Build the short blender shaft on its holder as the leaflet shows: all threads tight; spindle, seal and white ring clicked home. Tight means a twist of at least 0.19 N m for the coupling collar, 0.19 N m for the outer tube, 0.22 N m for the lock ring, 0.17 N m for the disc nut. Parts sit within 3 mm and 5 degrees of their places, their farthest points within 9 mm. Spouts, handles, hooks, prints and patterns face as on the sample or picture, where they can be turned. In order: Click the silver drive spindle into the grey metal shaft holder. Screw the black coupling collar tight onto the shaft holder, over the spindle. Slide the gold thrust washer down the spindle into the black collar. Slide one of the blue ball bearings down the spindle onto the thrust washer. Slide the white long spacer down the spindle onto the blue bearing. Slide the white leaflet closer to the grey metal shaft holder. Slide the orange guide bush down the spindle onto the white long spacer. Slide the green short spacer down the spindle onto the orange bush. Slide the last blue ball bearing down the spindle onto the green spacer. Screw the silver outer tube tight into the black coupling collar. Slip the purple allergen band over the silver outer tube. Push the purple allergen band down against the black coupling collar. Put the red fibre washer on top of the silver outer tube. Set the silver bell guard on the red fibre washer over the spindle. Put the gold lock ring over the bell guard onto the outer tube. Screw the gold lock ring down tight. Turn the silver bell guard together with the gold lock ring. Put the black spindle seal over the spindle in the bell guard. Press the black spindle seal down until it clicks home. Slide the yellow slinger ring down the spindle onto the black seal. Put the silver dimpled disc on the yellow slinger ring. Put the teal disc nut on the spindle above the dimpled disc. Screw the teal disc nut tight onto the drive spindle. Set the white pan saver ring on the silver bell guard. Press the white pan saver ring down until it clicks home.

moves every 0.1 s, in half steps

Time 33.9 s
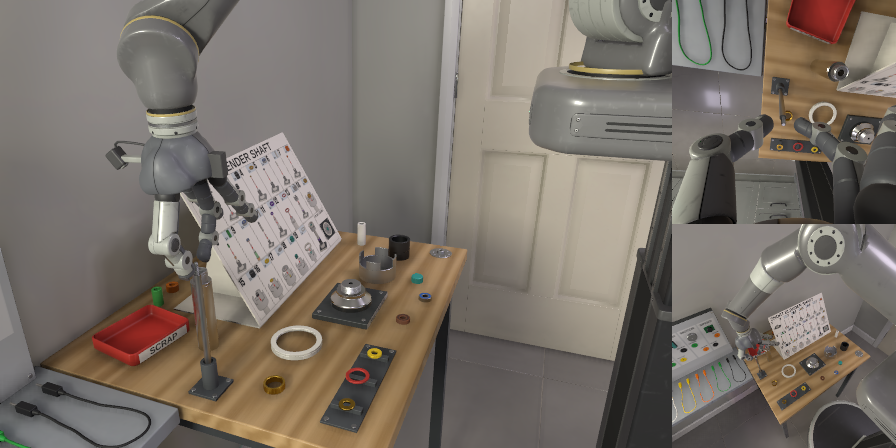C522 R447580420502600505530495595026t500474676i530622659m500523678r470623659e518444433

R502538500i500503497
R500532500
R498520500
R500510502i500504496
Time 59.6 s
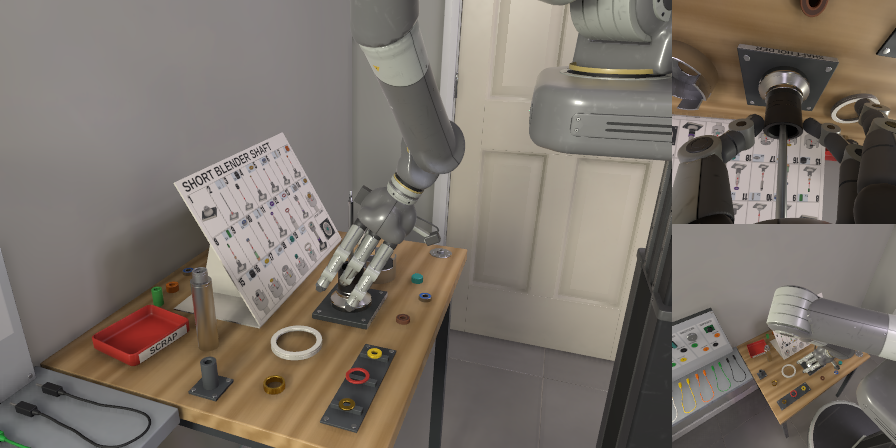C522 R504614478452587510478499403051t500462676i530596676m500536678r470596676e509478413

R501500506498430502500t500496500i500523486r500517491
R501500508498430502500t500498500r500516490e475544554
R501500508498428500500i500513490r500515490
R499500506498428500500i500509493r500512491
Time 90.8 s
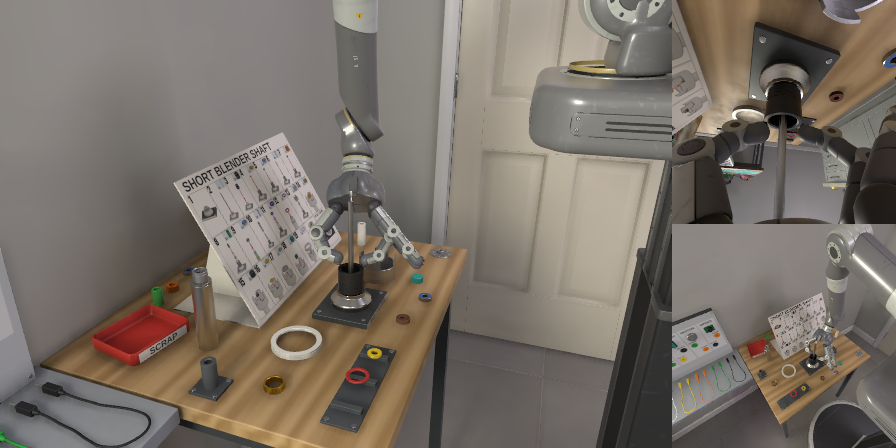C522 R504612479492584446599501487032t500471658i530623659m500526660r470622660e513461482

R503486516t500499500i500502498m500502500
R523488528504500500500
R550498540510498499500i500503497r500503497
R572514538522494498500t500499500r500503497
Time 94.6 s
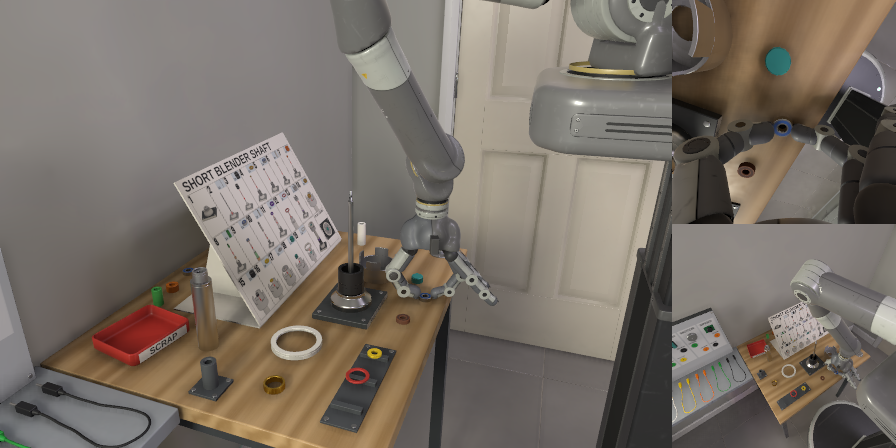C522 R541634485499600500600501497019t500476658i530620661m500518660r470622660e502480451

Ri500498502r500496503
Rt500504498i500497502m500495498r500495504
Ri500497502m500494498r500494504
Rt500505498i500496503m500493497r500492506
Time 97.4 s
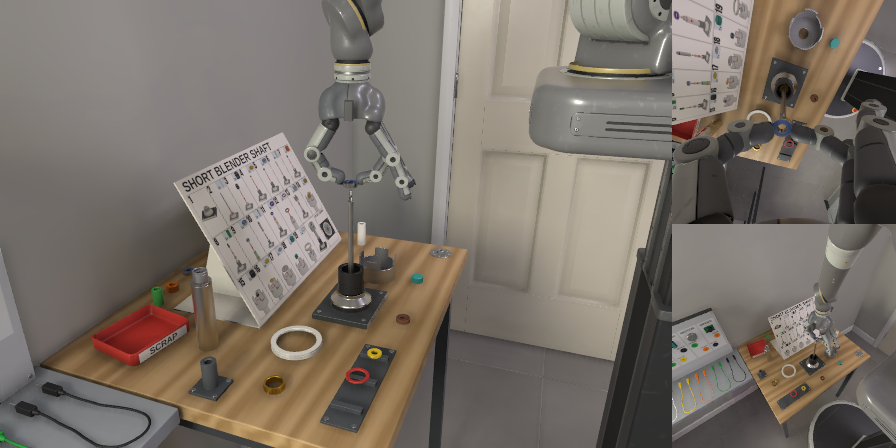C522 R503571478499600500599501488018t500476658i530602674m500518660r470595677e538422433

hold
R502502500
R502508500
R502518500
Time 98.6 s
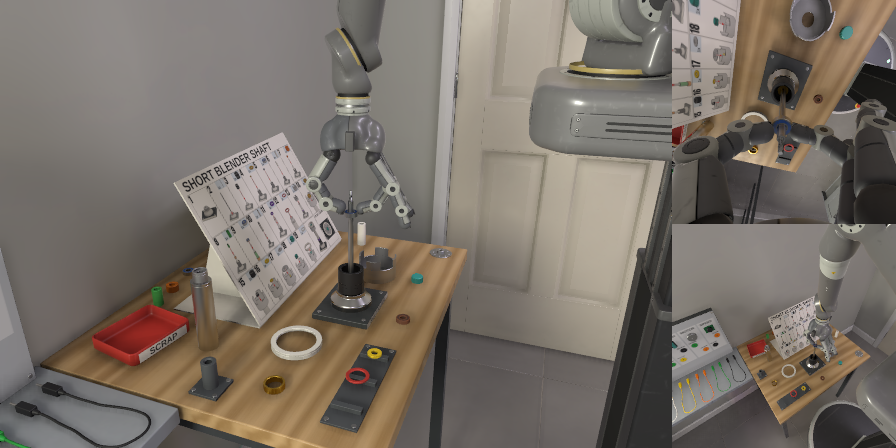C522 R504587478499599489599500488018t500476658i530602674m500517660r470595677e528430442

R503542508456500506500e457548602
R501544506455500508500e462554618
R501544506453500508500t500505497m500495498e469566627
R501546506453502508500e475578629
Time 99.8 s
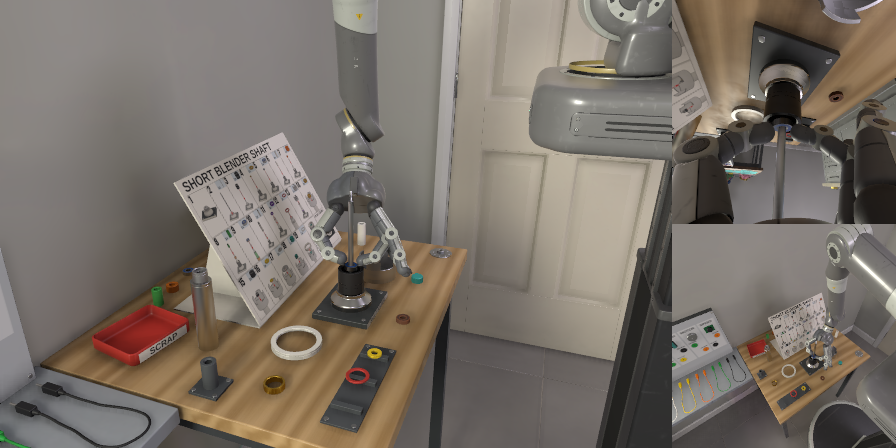C522 R504612479492584446599501488017t500477658i530602674m500518661r470595677e513462482

hold
hold
Rt500503498i500504498m500495498
Rt500501500i500501499m500499500
Rt500499500i500501500m500501500
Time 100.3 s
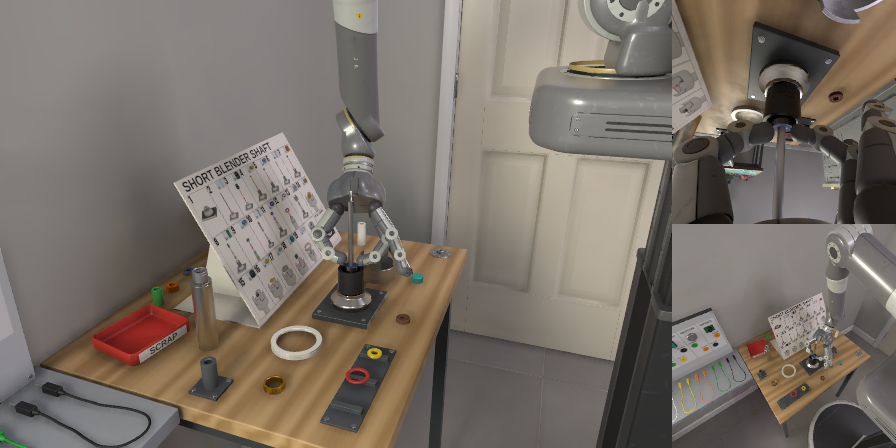C522 R504612479492584446599501488018t500477658i530603674m500517661r470595677e513462482

Rt500497500i500499501m500503500
Rt500496500i500496503m500505500
Rt500494500i500501500m500508500r500504498
Rt500495500i500510493m500509500r500517491
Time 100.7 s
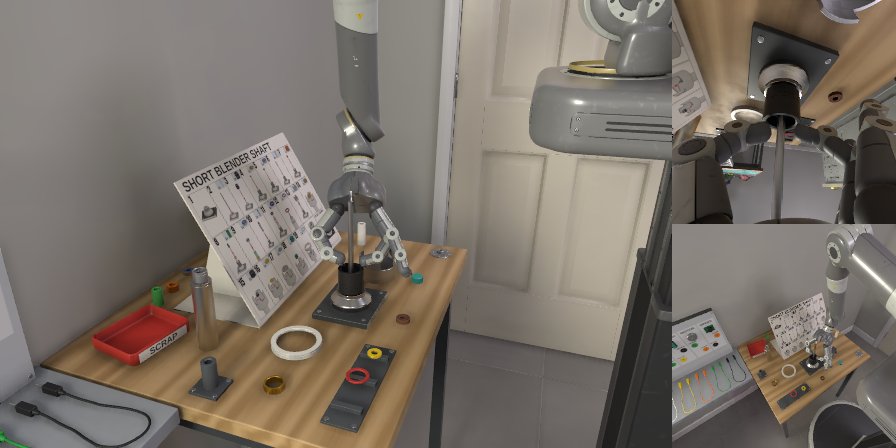C522 R504612479492584446599501488028t500472658i530602674m500523661r470596676e513462482

Ri500514491r500521488
Ri500518487r500520487
Ri500515488r500512491
Ri500508494r500509492
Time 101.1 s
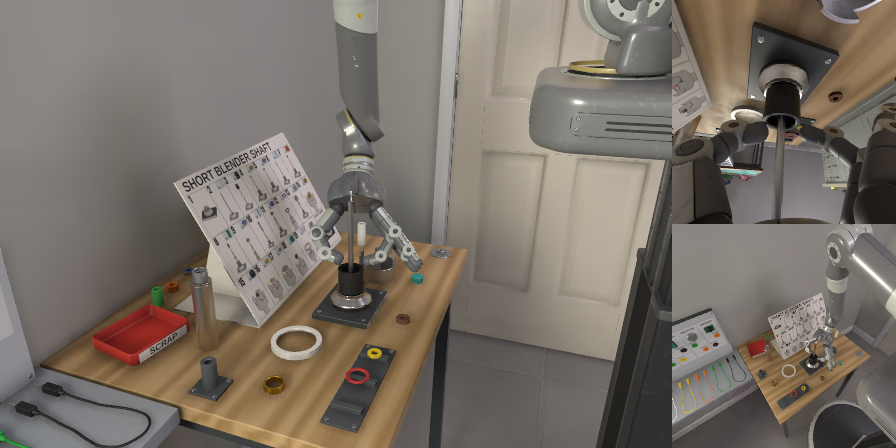C522 R504612479492584446599501488036t500470658i530617663m500528661r470619662e513462482

Ri500505496r500507494
R500498502i500505496
R501490510i500505496
R502486524t500501500i500504496m500499500
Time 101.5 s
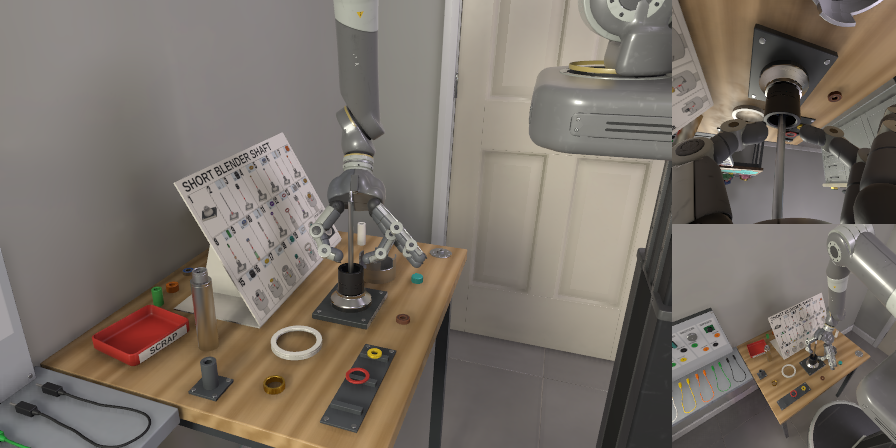C522 R504611480492584446599501488036t500470658i530622660m500528661r470625657e513461482

R506488550504498500500
R510494571508496497500i500504496
R511502583514496497500
R512510591518494498500
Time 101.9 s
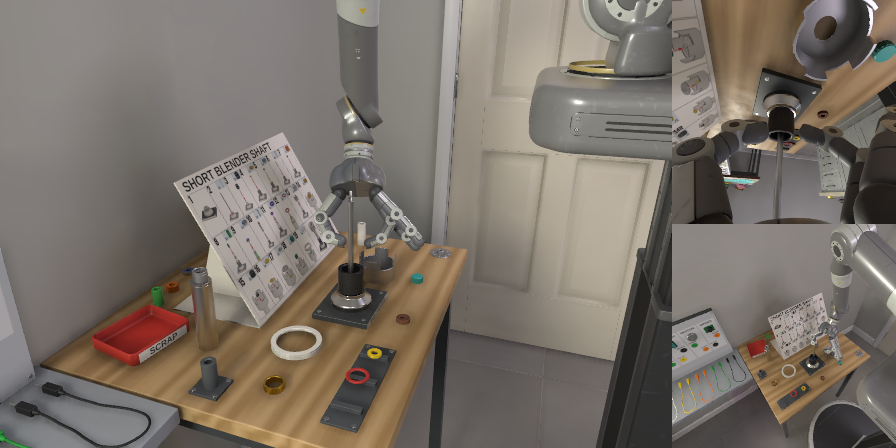C522 R506610497495588453600501490034t500470658i530621660m500528661r470625657e514461485

R512514593520494498500
R512514593524494498500
R512514593526492498500i500505496
R512512591526492498500
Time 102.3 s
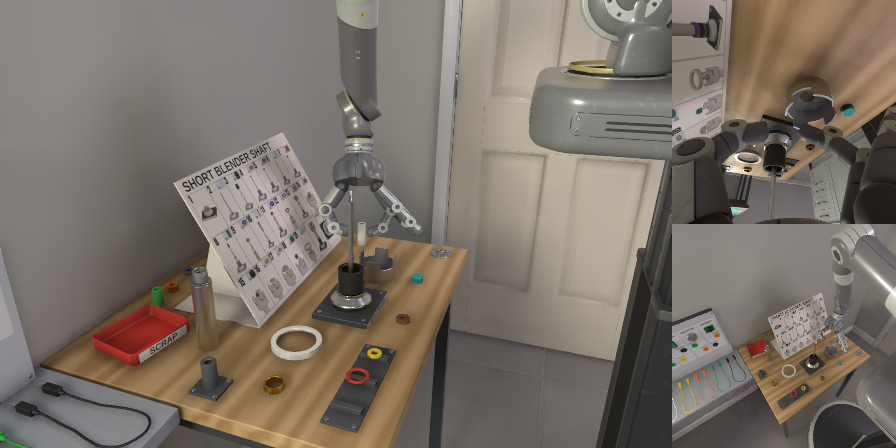C522 R509613518498595468600501496034t500470658i530623658m500528661r470625657e514464488

R512510593528494498500i500503497
R512508593528494500500
R512506591526492500500
R510506591524492500500
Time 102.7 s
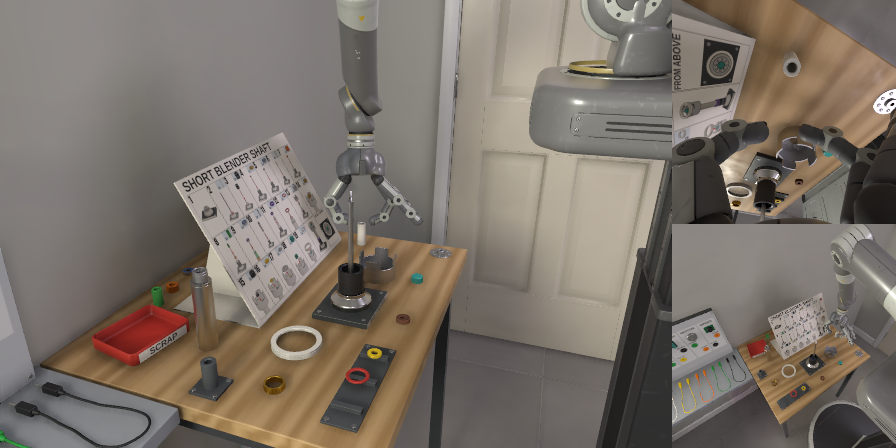C522 R511615539500599487600500502034t500470658i530625657m500528661r470625657e514467490

R509508584522494500500
R508510570520496500500
R504512544514498501500
R502514520510498501500
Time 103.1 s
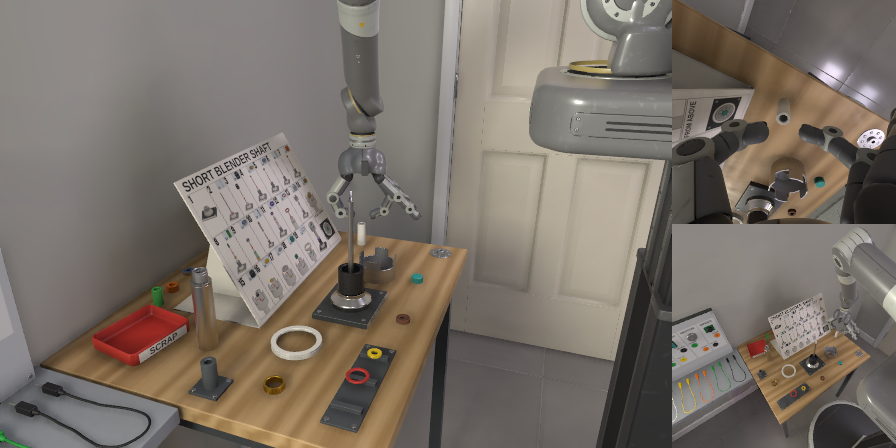C522 R512618553500600498600500505034t500470658i530625656m500528661r470625657e514470493

R503510506
hold
R500498500
hold
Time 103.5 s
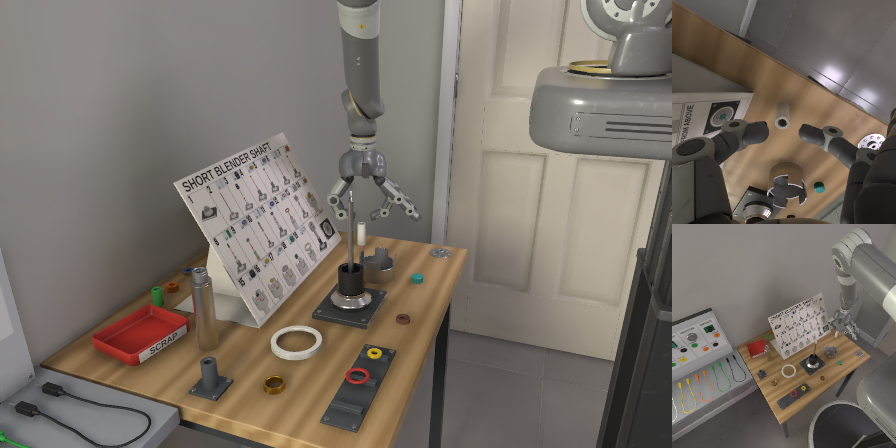C522 R512618553500600500600500506034t500470658i530625656m500528661r470625657e514471493

hold
R500510500
R500520500
R500530500
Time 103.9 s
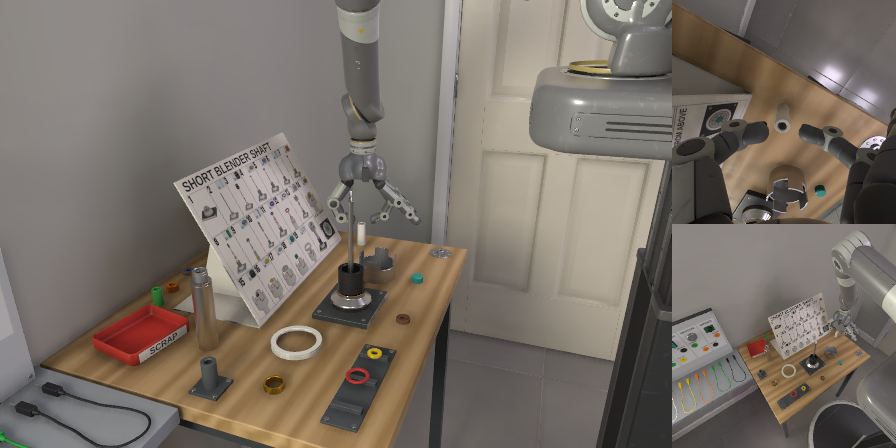C522 R512621553500600500600500506034t500470658i530625656m500528661r470625657e514473494

R498532500
R500528500
R500518500
R500510500
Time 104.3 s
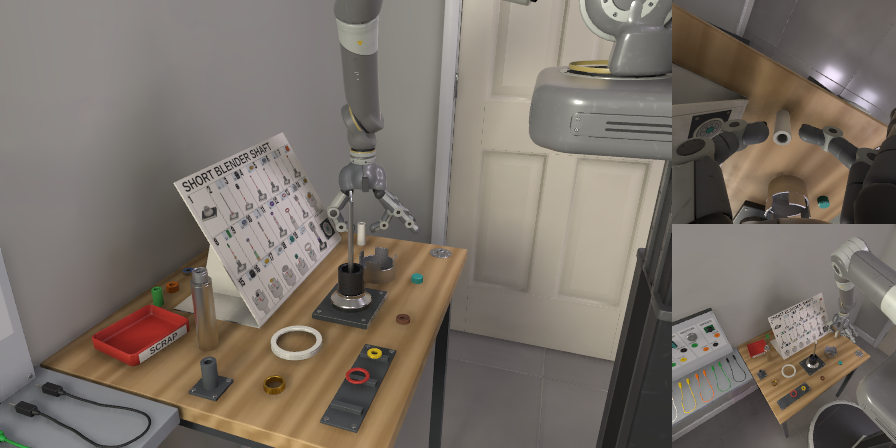C522 R512627553500600500600500505034t500470658i530625656m500528661r470625657e514477495

hold
hold
R500498500500500498500t500504500m500495500
Rt500505500
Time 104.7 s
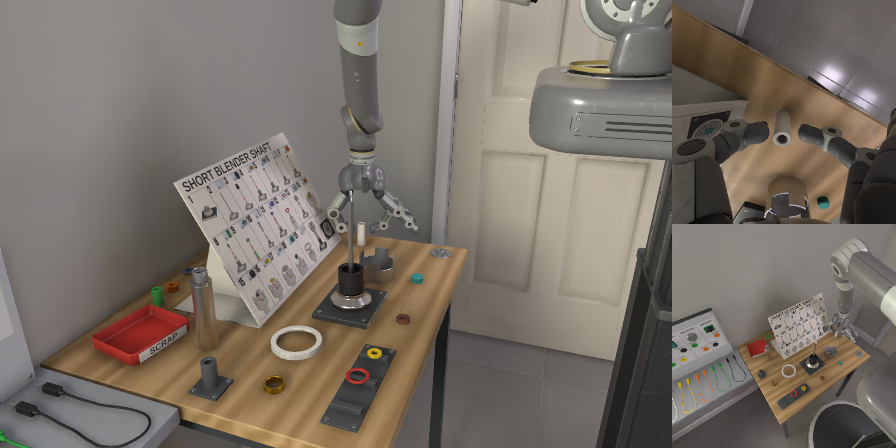C522 R512627553501600500600499506031t500472658i530625656m500526661r470625657e513478495

Rm500494500
Rt500504500m500494500
Rm500494500
Rt500503500m500494500
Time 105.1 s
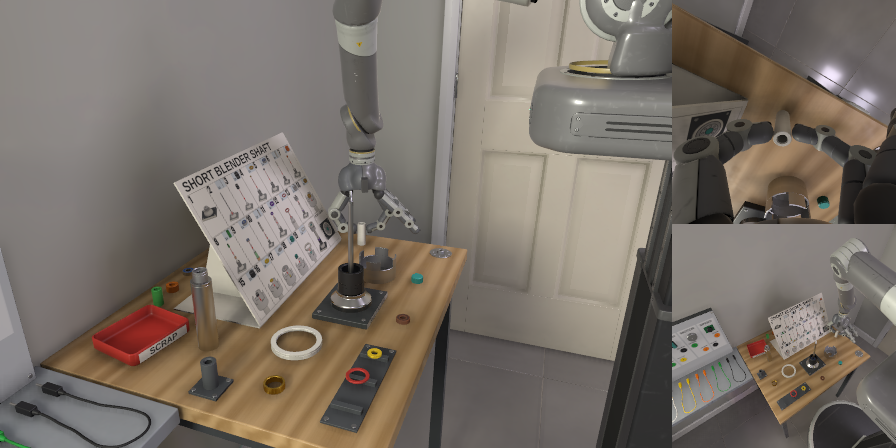C522 R512627553501600500600499506020t500476658i530625656m500519661r470625657e513478495

Rt500503499m500494499
Rt500500499m500499499
Rt500501499i500498501m500497498r500499501
Rt500502498i500493506m500494497r500495504
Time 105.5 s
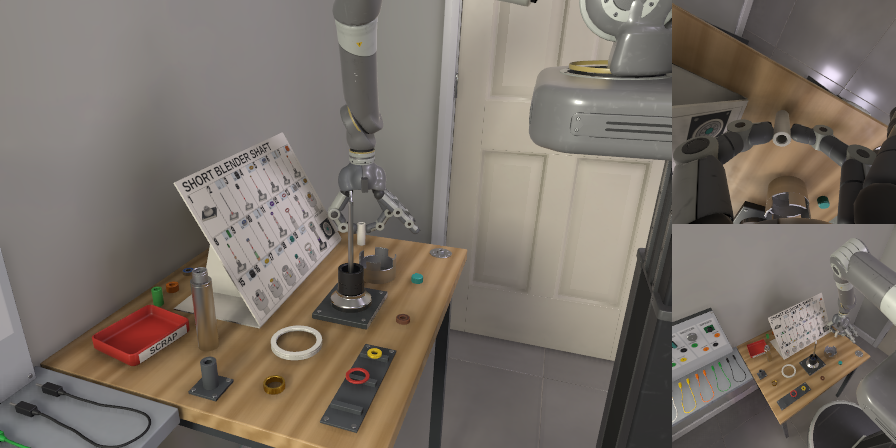C522 R512627553501600500600499506017t500476658i530624658m500517660r470624657e513478495

Rt500504498i500493506m500492496r500493506
Ri500492506r500493506
Rt500505498i500492506m500492496r500492506
Ri500492506m500492497r500492506
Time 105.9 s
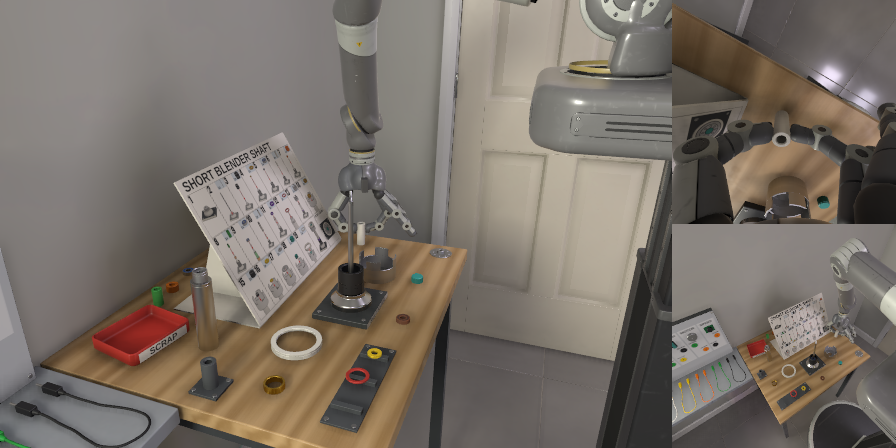C522 R512627553501600500600499506016t500477657i530614665m500515660r470615665e513478495

Ri500492505r500492506
R500498500i500492505r500492505
R500488498i500492505r500492505
R499476494i500492505
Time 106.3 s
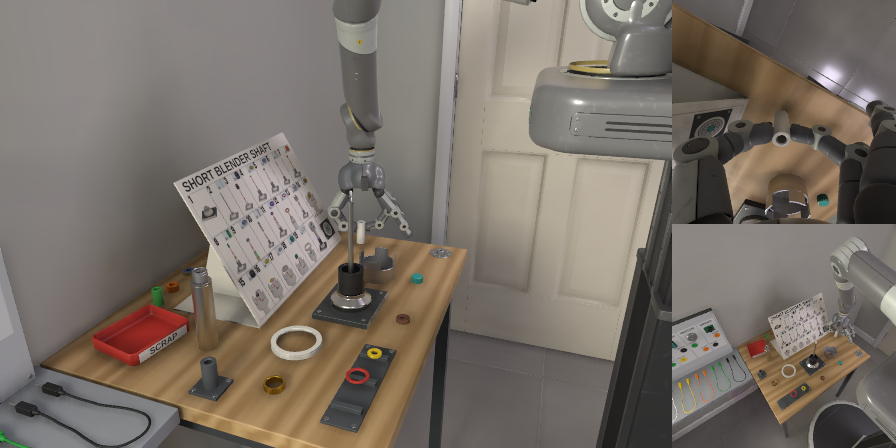C522 R512625553501600500600499506015t500477658i530605671m500515660r470606671e513477494

R498460476i500492504r500494503
R496446454i500492504r500495503
R495438438
R494438426i500496502r500496502
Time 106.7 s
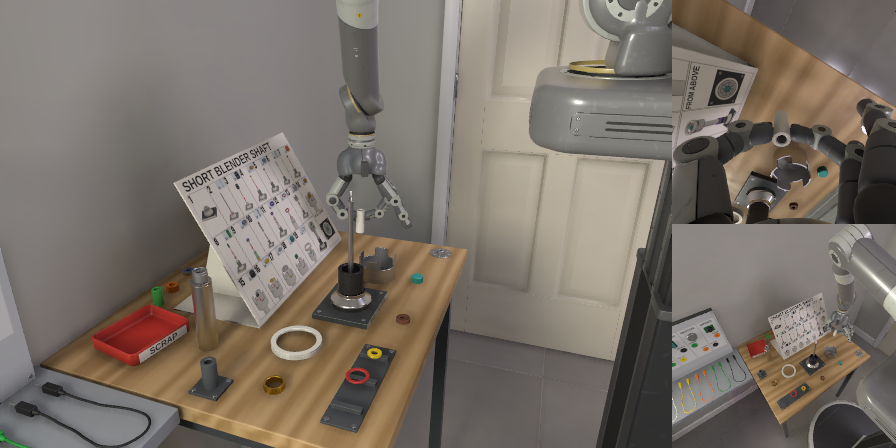C522 R511613542500600500600500505015t500477658i530596675m500515660r470601674e513465487

R495440422
R495440422498498498500
R495438422498496498500
R495438422500494498500r500498501
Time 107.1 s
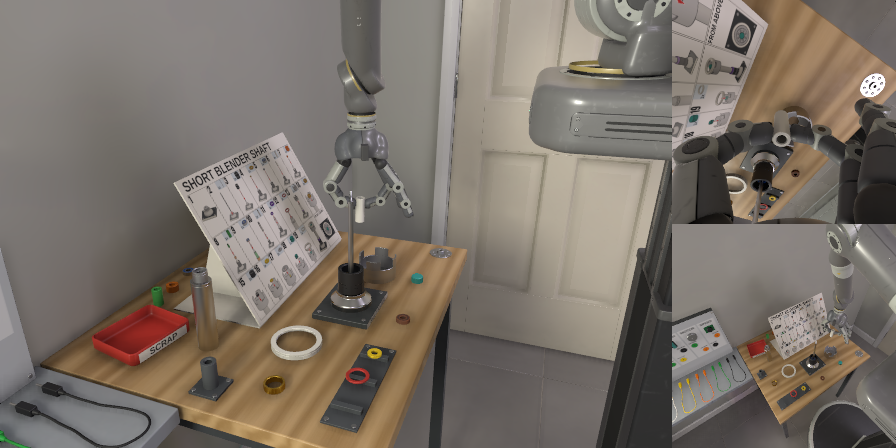C522 R510599525500600500600500507015t500477658i530595676m500515660r470598675e515450472

R495438424500494498500
R493436422498494498500
R491436424498494498500
R489438425498492500500
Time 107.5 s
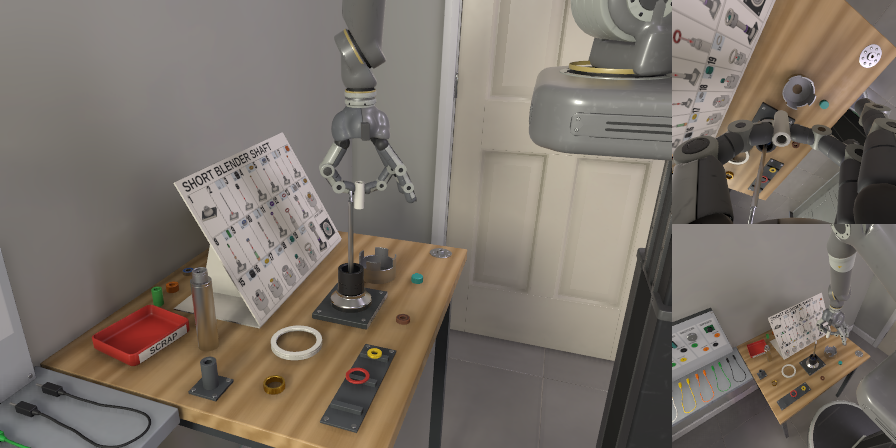C522 R509585508501600500599499512015t500477658i530595676m500515660r470596676e522436455

R489438425500492500500
R487438425500492498500
R485440423498492498500
R483444425498492498500
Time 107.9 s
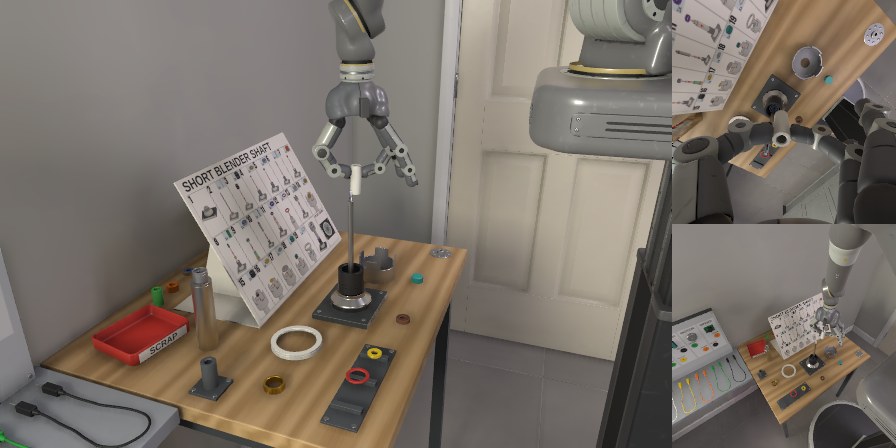C522 R506571490501600500598499518015t500477658i530595676m500515660r470596676e533425439

R484454435500494498500
R485466447500494498500
R489482461
R492494475500496500500
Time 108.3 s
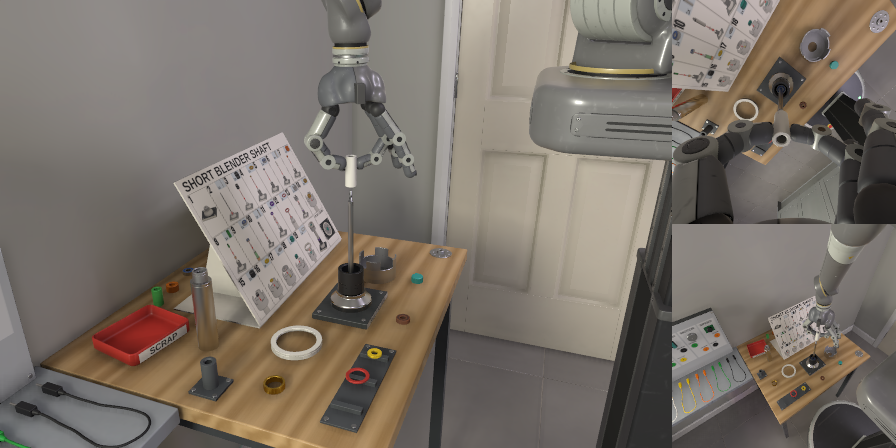C522 R504565479501600500598499522015t500477658i530595676m500515660r470596676e541420430

R495498488
hold
hold
hold
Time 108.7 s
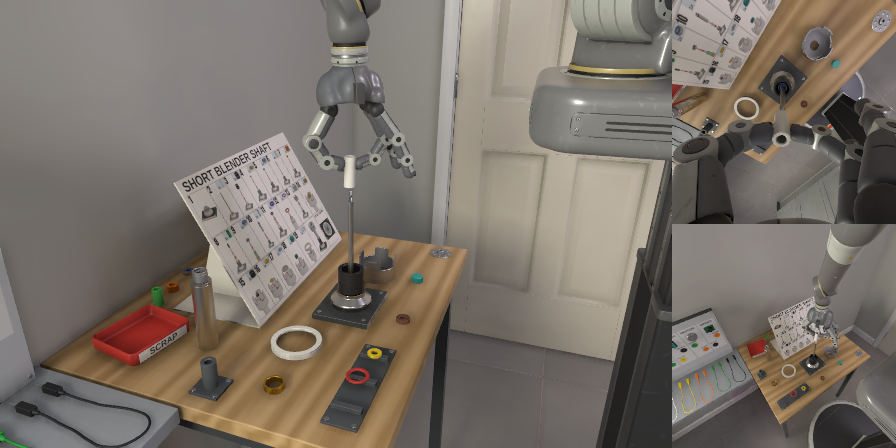C522 R503565479501600500597499523015t500477658i530595676m500515660r470596676e542420429

R502510502500500496500
R502520502
R500528502500500498500
R500530500
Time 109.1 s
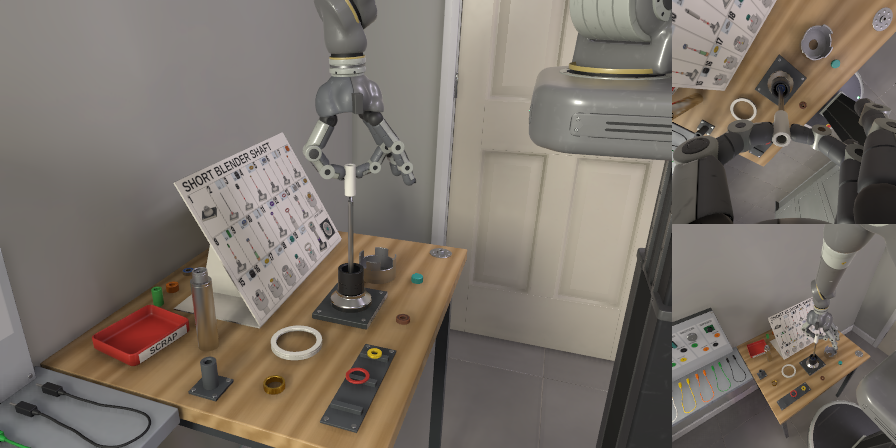C522 R504570479503600500597497523015t500477658i530595676m500515660r470596676e538423429

R502526500
R502522498
R500530500
R500542500
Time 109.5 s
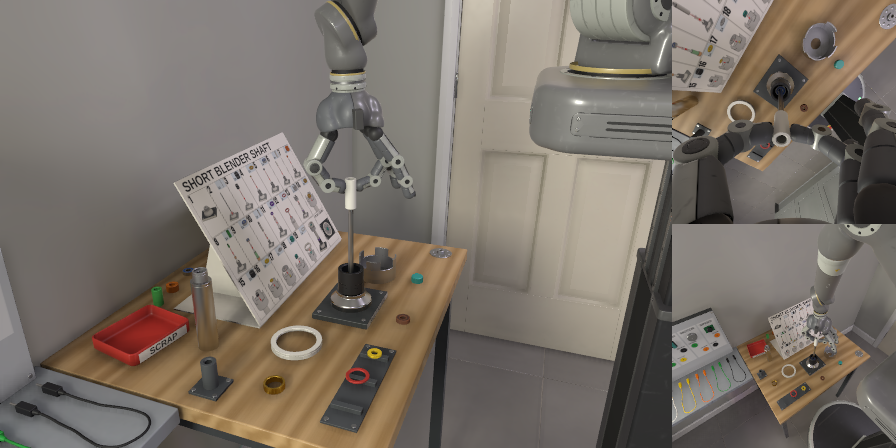C522 R504577479503600500597497523015t500477658i530595676m500515660r470596676e534426430

R500556500
R500562502498500498500
R500558502482500496500e450548545
R500550500463500493500e447550579
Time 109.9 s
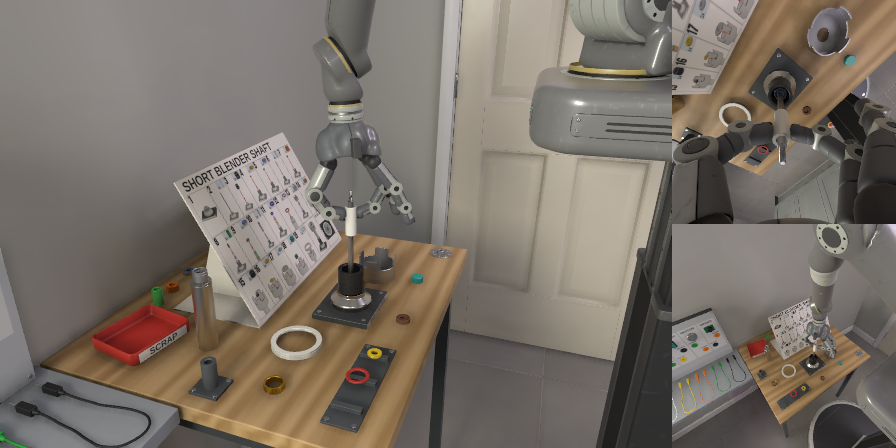C522 R504590478507599491597496523015t500477657i530595676m500515660r470596676e524436436

R500548502455500492500
R500548502451502490500
R500548500449502490500
R500546500453500492500
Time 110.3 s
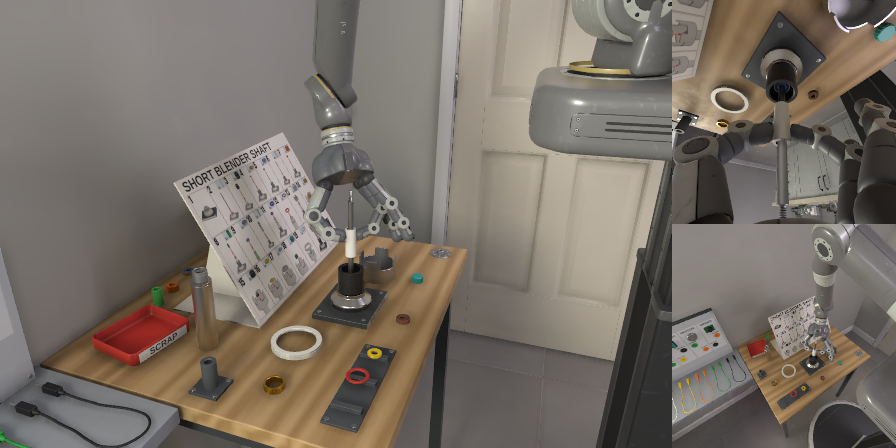C522 R504600478514589457597496524015t500477657i530595676m500515660r470596676e513450459

R500546502467500495500
R502544500484500497500
R502532498
R500518500
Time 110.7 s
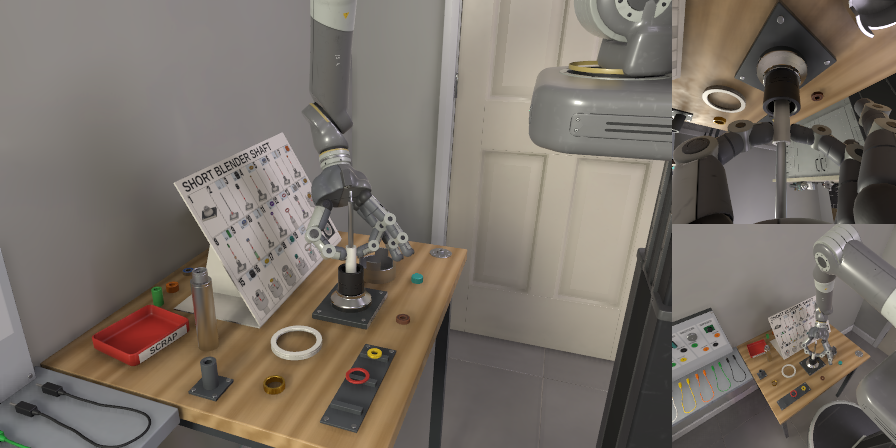C522 R504608477516583447597497525015t500477657i530595676m500515660r470596676e509463470

R500508502
R500502500
hold
hold
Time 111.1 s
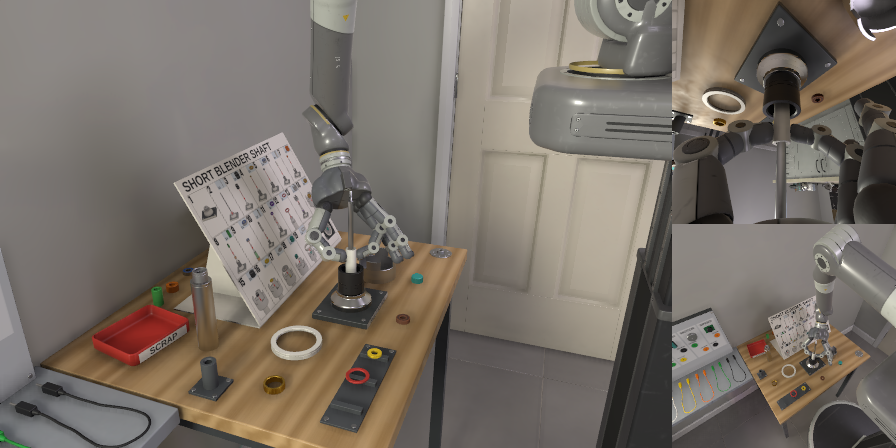C522 R504609477516583447597497525015t500477657i530595676m500515660r470596676e508464471

Rt500503499m500494497
Rt500501500m500498499
Rt500499500m500501500
Rt500498500m500502500
Rt500496500m500503500
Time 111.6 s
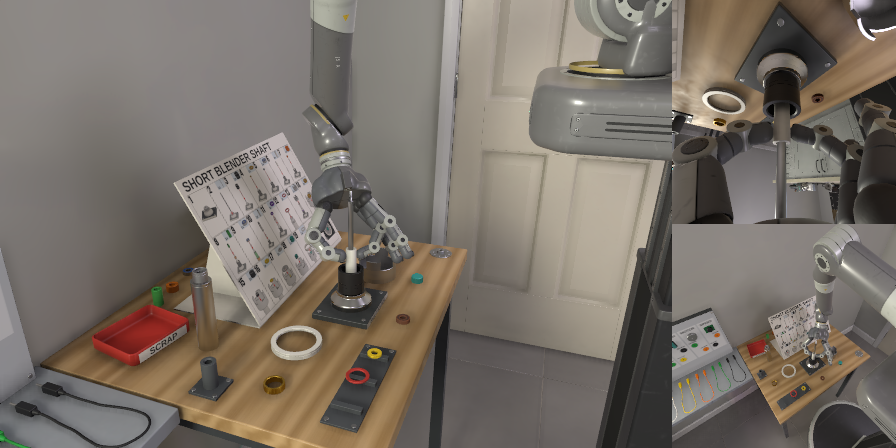C522 R504609477516583447597497525019t500475658i530595676m500517660r470596676e508464471

Rt500495500m500504500
Rt500492500i500514492m500511500r500514492
Rt500496500i500517491m500509500r500517490
Rt500498500i500517490r500516490
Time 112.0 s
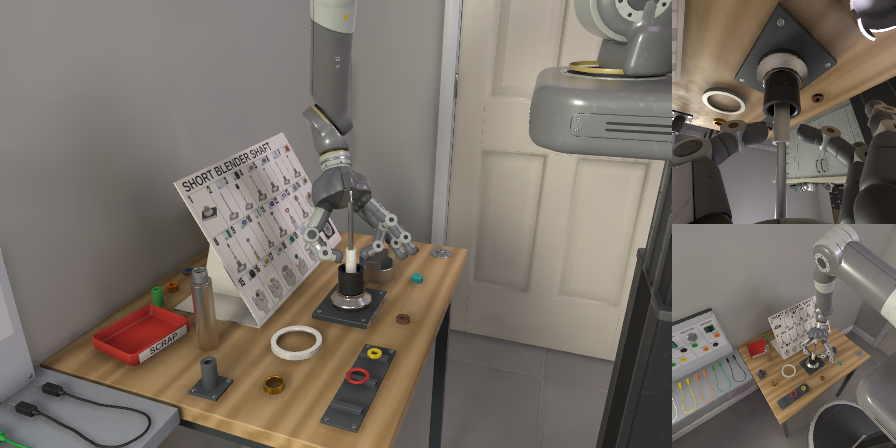C522 R504609477516583447597497525034t500470658i530608669m500526660r470609669e508464471

Ri500515490r500515489
Rt500501500i500513490r500513490
Ri500510492r500510492
R500498502i500506495
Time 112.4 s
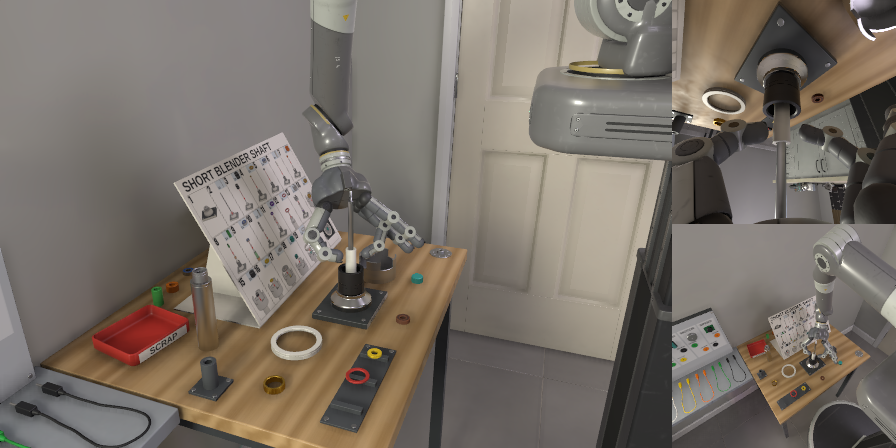C522 R504609477516583447597497525034t500470658i530622659m500527661r470623659e508464471

R499492508
R494482519m500499499r500501499
R483472532t500503499i500499501m500495498r500499501
R469462541t500502500i500501500m500498500r500501499
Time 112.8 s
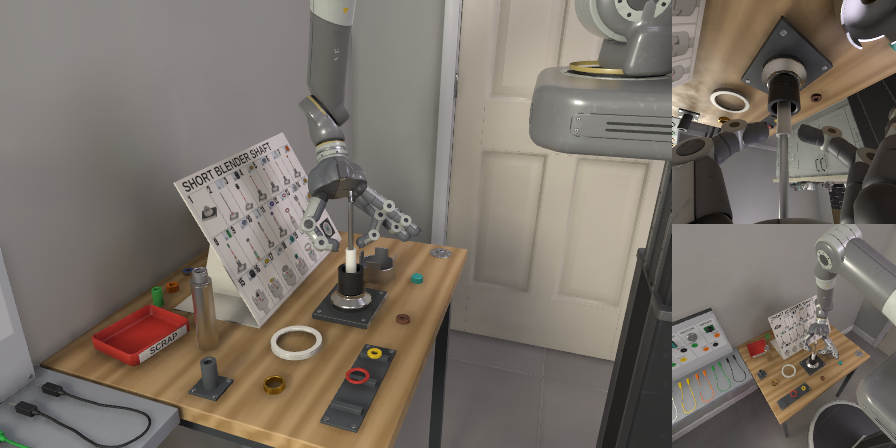C522 R501604483516583447597497525031t500471657i530624658m500525659r470624658e509462472

R452452550500506500500t500503499i500498502m500495498r500498502
R441442555500512500500t500499501i500501499m500500501r500501499
R436436554500514500500t500500501m500501501
R436436552500516500500
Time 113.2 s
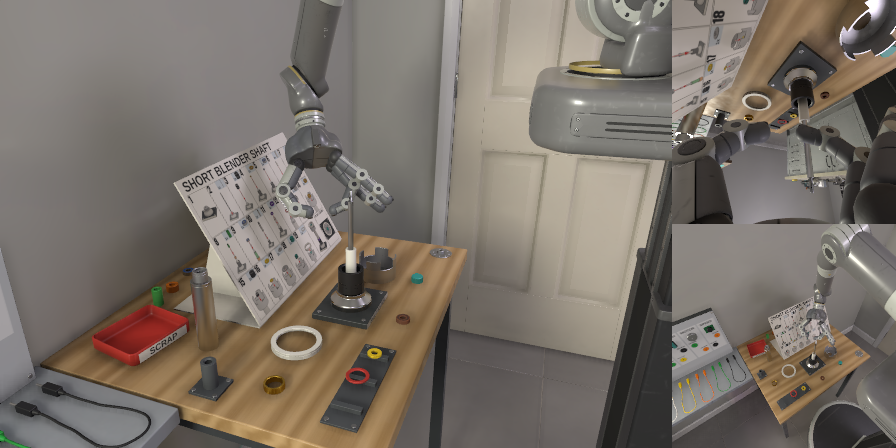C522 R488591494511584446599497516029t500472658i530623659m500524660r470624657e512458475

R436434548500520500500i500503497
R436430546500522500500m500501500
R438428546500524500500
R438428544502524500500
